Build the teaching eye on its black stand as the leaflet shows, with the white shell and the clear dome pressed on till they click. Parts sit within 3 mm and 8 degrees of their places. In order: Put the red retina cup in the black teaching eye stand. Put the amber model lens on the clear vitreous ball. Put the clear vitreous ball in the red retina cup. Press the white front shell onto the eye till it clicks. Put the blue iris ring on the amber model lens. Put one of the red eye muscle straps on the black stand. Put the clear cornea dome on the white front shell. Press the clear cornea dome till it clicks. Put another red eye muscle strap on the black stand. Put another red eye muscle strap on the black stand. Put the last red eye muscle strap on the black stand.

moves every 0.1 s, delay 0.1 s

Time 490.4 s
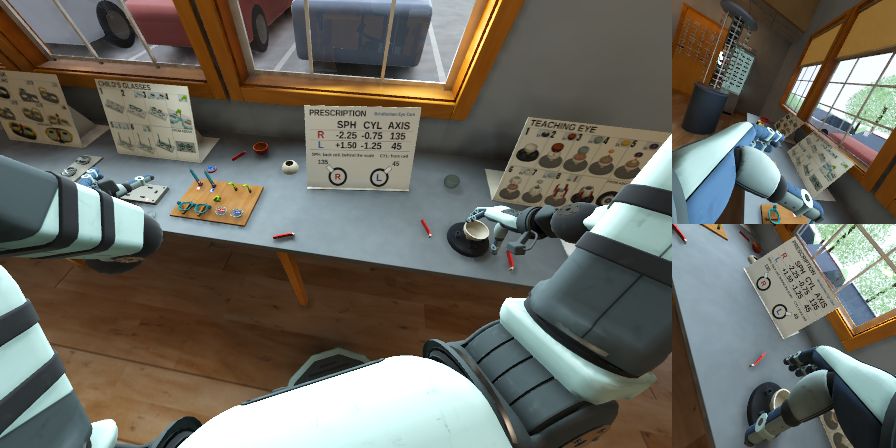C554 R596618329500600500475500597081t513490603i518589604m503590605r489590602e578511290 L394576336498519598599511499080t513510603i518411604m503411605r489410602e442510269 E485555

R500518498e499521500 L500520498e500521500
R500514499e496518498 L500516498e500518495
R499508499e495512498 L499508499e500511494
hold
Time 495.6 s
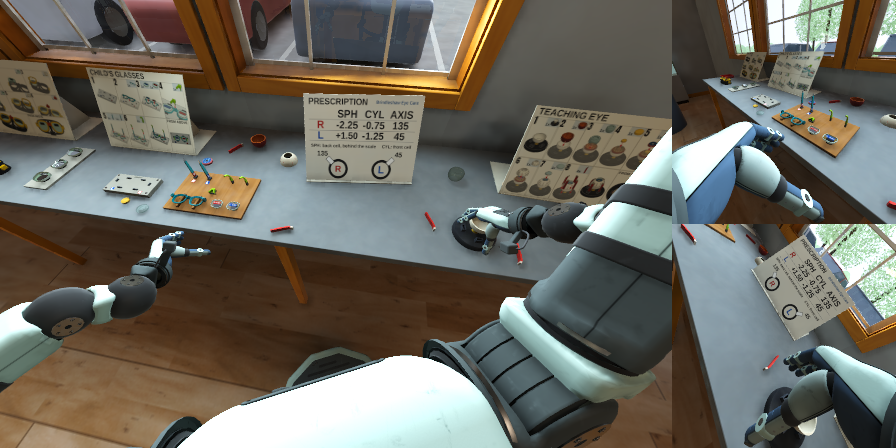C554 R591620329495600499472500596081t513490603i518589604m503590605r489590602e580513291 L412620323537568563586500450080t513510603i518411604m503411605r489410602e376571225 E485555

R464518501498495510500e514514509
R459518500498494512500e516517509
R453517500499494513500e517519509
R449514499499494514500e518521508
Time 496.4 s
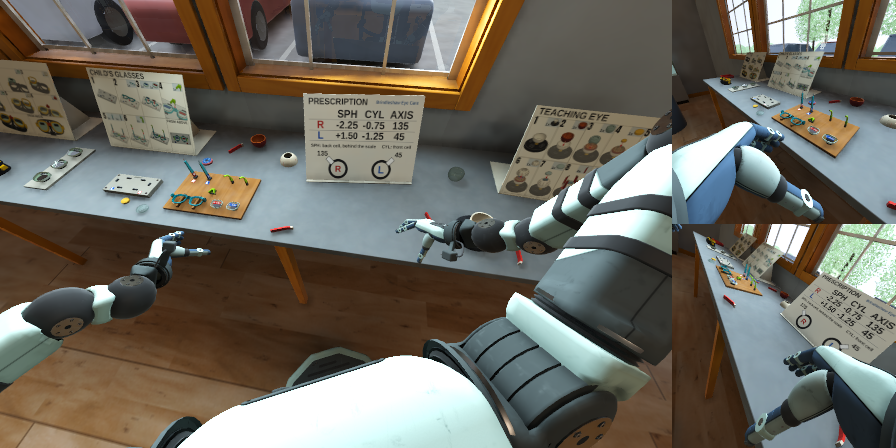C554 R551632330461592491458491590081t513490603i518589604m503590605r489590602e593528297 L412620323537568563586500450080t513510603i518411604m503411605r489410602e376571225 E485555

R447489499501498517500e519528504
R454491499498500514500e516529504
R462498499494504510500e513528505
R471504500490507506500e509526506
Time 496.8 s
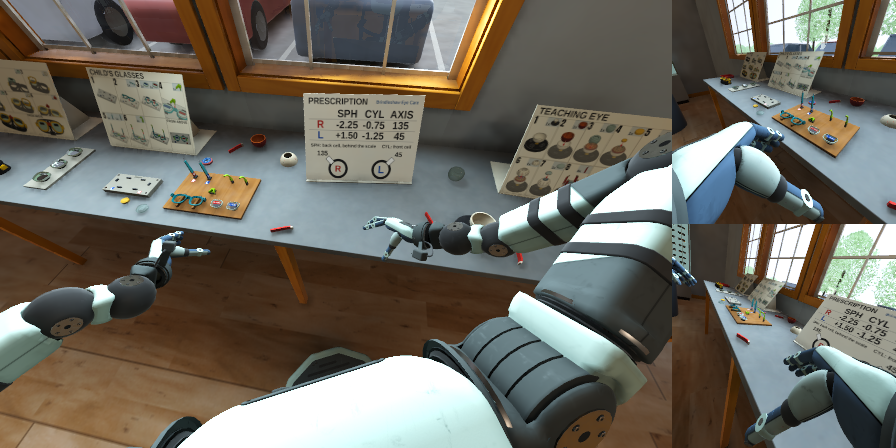C554 R528629330441580489458482589081t513490603i518589604m503590605r489590602e601539299 L412620323537568563587500450080t513510603i518411604m503411605r489410602e376571225 E485555

R477507500489509504500e507525506
R481505502489511503500e508525503
R486503505491512502500e508524501
R490501508492513502500e507522500
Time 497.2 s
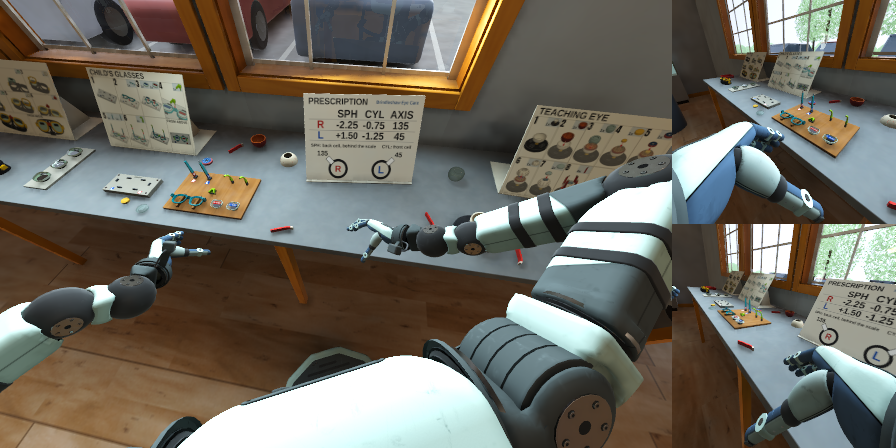C554 R517631330434574485471494596081t513490603i518589604m503590605r489590602e605550301 L412620323537568563586500450080t513510603i518411604m503411605r489410602e376571225 E485555

R495499511493514502500e508520498
R500497514495515501500e508519496
R504494516497515501500e508516495
R508493516498516501500e509516493
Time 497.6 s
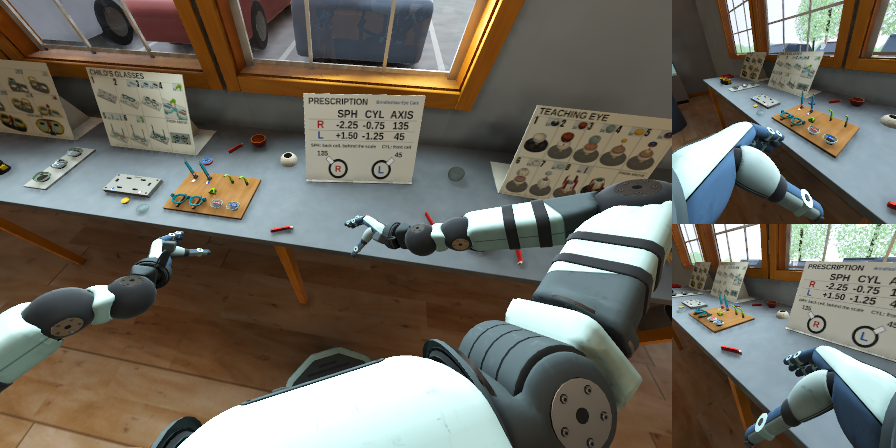C554 R514631336430571492491503600081t513490603i518589604m503590605r489590602e608560300 L412620323537568563586500450080t513510603i518411604m503411605r489410602e376571225 E485555

R512492517498516501500e508513492
R516491518499516501500e507512493
R519490518501516501500e507509492
R521490517501515500500e507508493
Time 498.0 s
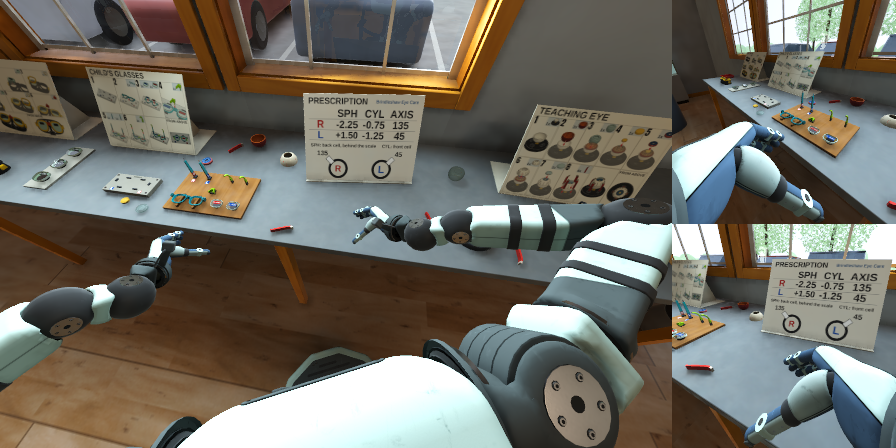C554 R519628344429570506514506599081t513490603i518589604m503590605r489590602e612565297 L412620323537568563586500450080t513510603i518411604m503411605r489410602e376571225 E485555

R521491515501514500500e505509492
R521491514502513500500e505507493
R521490512503512500500e505504493
R520490510503511500500e503502493
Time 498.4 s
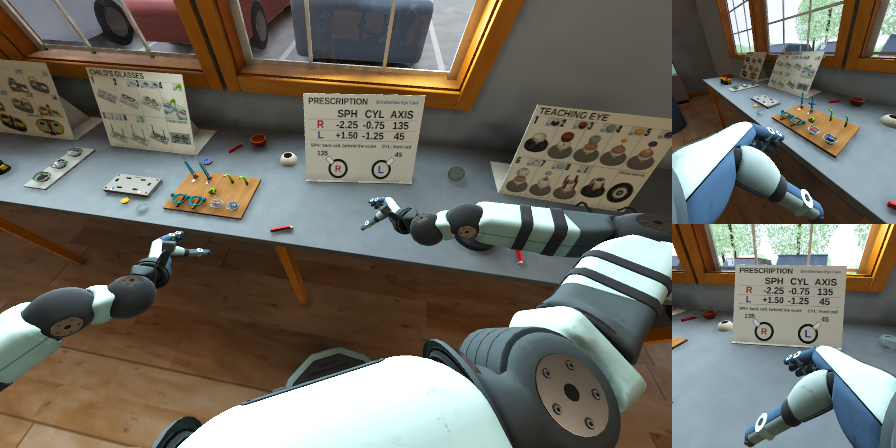C554 R528624351431569522535504594081t513490603i518589604m503590605r489590602e615569293 L412620323537568563586500450080t513510603i518411604m503411605r489410602e376571225 E485555

R517492508502509500500e502502495
R514494506502507500500e503502496
R511495505501505500500e502503497
R508496503501504499500e500501500
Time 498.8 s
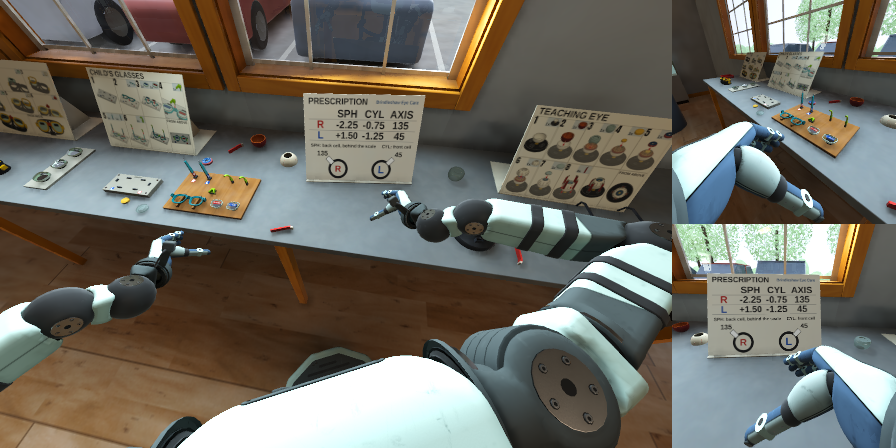C554 R535621356435568534547501588081t513490603i518589604m503590605r489590602e616570290 L412620323537568563586500450080t513510603i518411604m503411605r489410602e376571225 E485555

R505497501
hold
hold
hold
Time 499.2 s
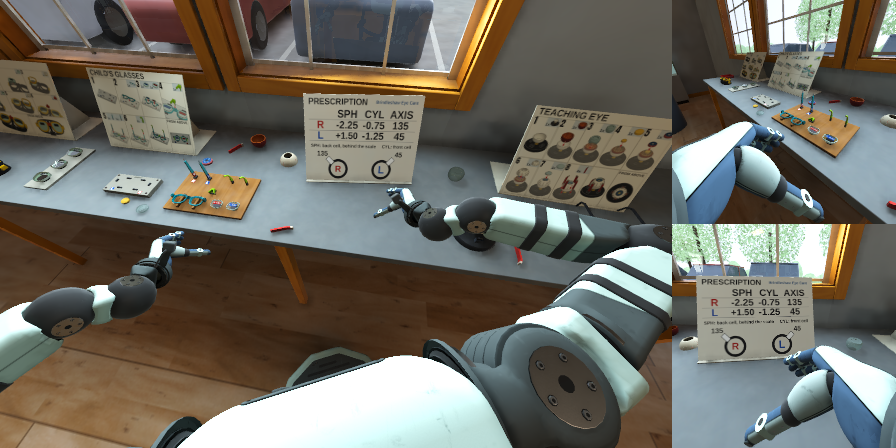C554 R538620357437569536550500587081t513490603i518589604m503590605r489590602e617570289 L412620323537568563586500450080t513510603i518411604m503411605r489410602e376571225 E485555

hold
hold
R500499498
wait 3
Lm500502500
Li498500500m500517498r500511501
Li496500500m500540486r500539494
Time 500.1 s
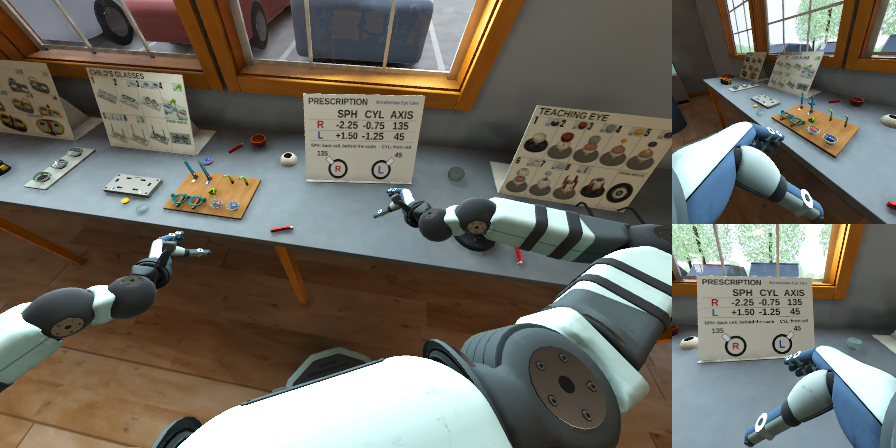C554 R538620356437569536550500587081t513490603i518589604m503590605r489590602e617570289 L412620323537568563586500450080t513510603i518411604m503412605r489410602e376571225 E485555

Li496500500m501547466r501552474
Li497500500m502534461r502541458
Lm502514472r502519461
hold
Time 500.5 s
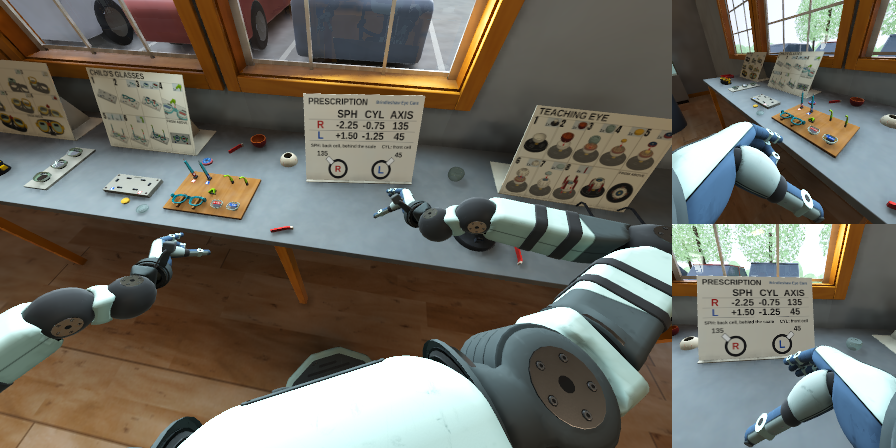C554 R538620356437569536550500587081t513490603i518589604m503590605r489590602e617570289 L412620323537568563586500450061t513510603i513411604m505462570r491465570e376571225 E485555

Lm500501496
Lr500500497
Rm500498500 Lm500500499
Ri498500500m500483498r500489501
Ri496500500m500460486r500467495
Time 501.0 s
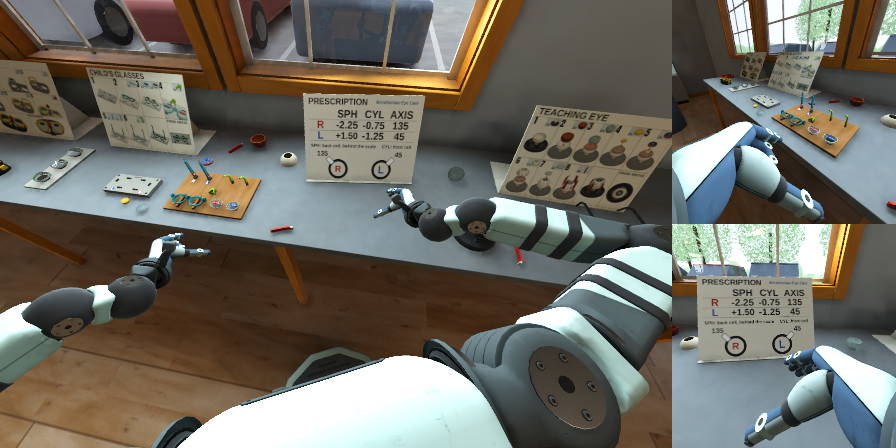C554 R538620356437569536550500587081t513490603i518589604m503589605r489590602e617570289 L412620323537568563586500450060t513511603i513411604m505464563r492466556e376571225 E485555

Ri496500500m501452466r501448473
Ri497500500m502466461r502456458
Rm502486471r502478460
hold
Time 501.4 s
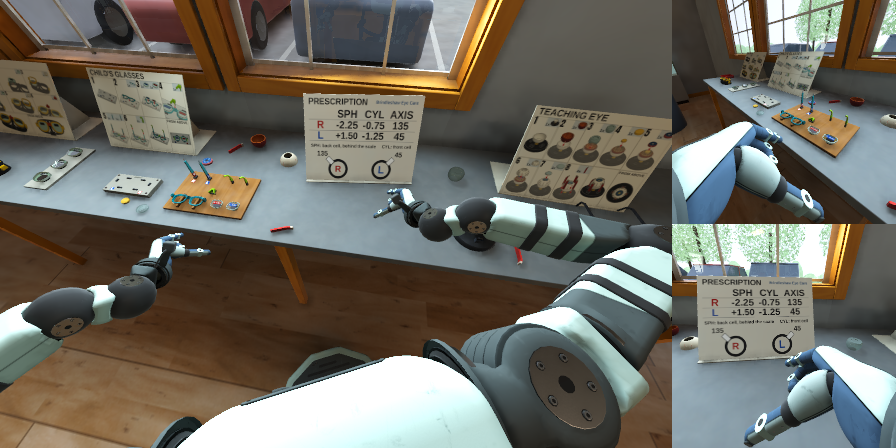C554 R538620356437569536550500587062t513490603i514589604m504539575r491538579e617570289 L412620323537568563586500450060t513511603i513411604m505463562r492466556e376571225 E485555

hold
Rm500500499r500500497
E511495
E533487
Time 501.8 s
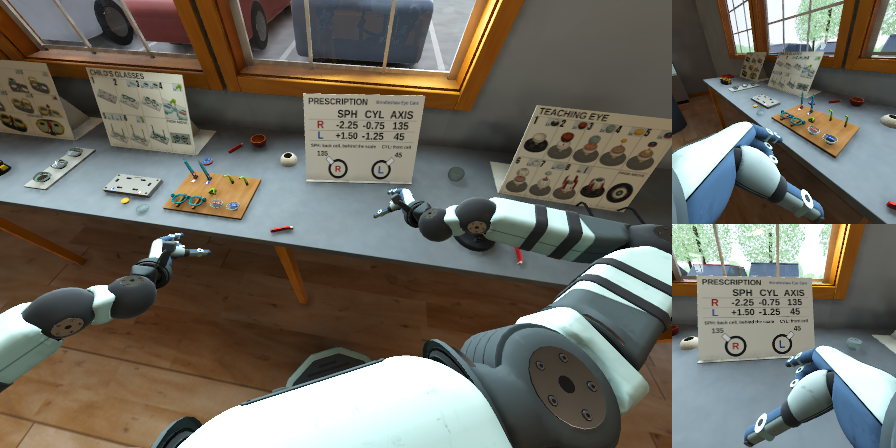C554 R538620356437569536550500587061t513489603i513589604m506537562r492533556e617570289 L412620323537568563586500450060t513511603i513411604m505463562r492466556e376571225 E485555

E555478
E560476
E544482
hold
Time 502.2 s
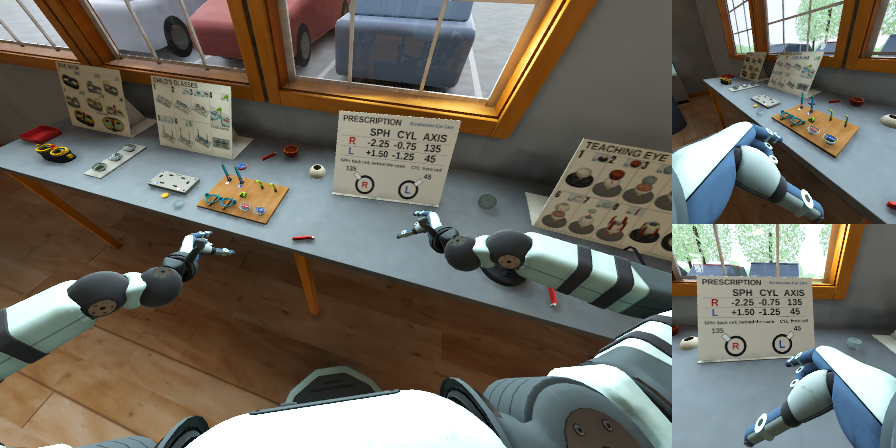C550 R558621347444569547564500577061t513489603i513589604m505537562r492533555e625572267 L428621336547568556576500436060t513511603i513411604m505463562r492466556e376572246 E495551

hold
hold
hold
hold
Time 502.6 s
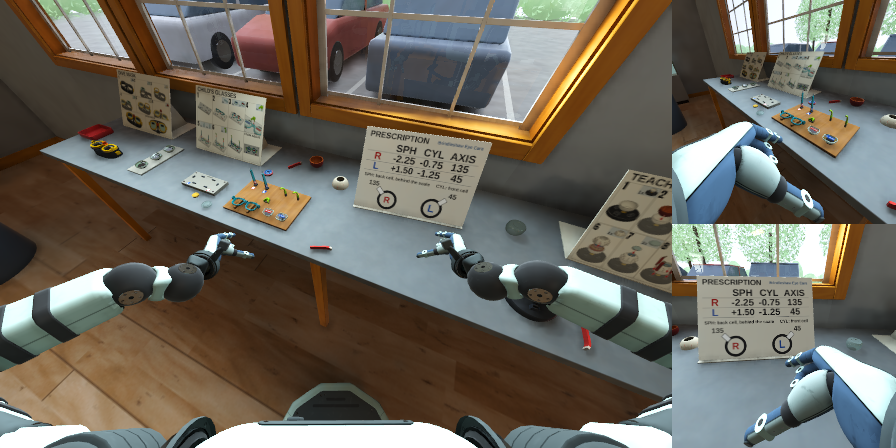C548 R568622342448569551570500571061t513489603i513589604m505537562r492533555e627572257 L437622341552568552571500429060t513511603i513411604m505463562r492466556e378573256 E500549

hold
R500481501500498501500
R500464502501497502500
R500456502500500501500
R500459501499503499500
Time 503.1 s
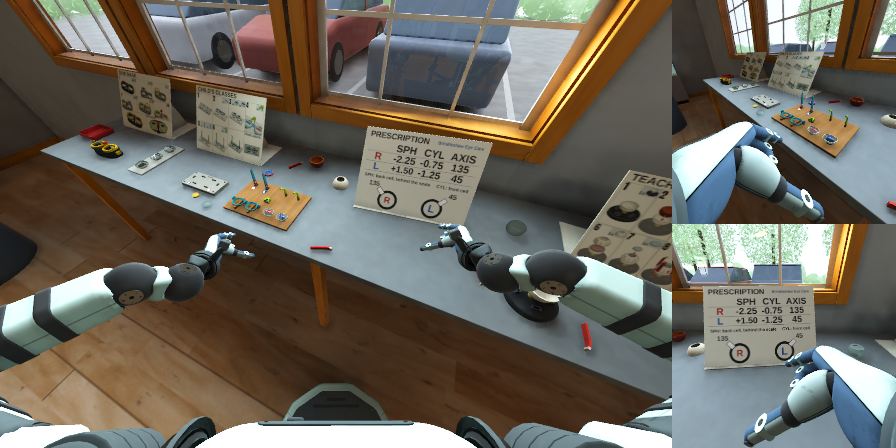C548 R568612342446567550569501573061t513489603i513589604m505537562r492533555e627570256 L437622341552568552571500429060t513511603i513411604m505463562r492466556e378573256 E500549

R500474501
R500490500
hold
hold
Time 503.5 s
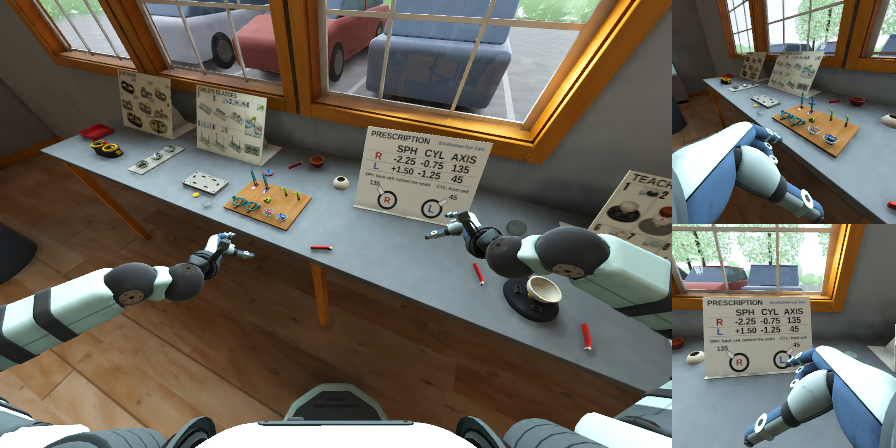C548 R568603343448568551571501571061t513489603i513589604m505537562r492533555e626565260 L437622341552568552571500429060t513511603i513411604m505463562r492466556e378573256 E500549

hold
hold
B502503500
B507509499
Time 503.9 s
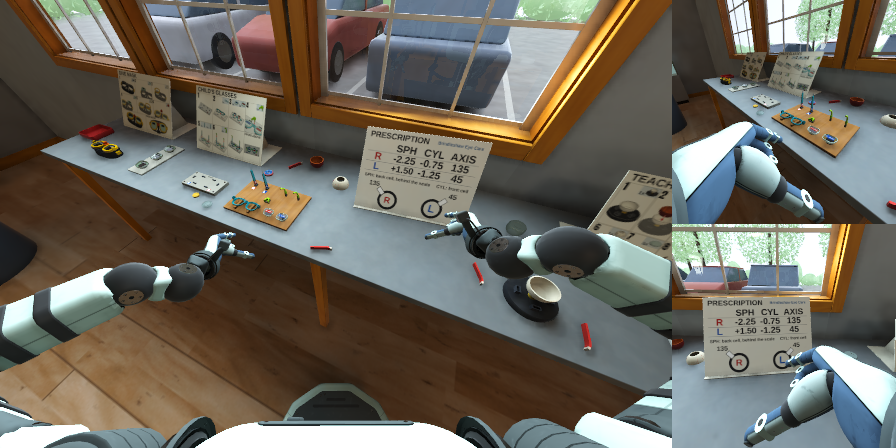C548 R568603343448568551571501571061t513489603i513589604m505537562r492533555e626565260 L437622341552568552571500429060t513511603i513411604m505463562r492466556e378573256 E500549

B512516499
B517523498
B521529498
L498500499500500500500 B526535497
